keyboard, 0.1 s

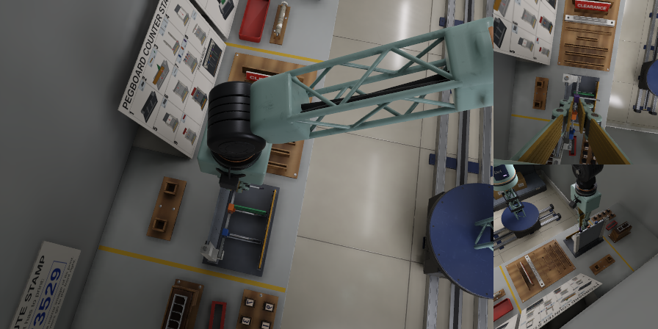R -25 839 238, -3 100 1, 97 3 -22, 12. Camera 1096, 0 95 32, 100 0 0

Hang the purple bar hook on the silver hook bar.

> f2 x12
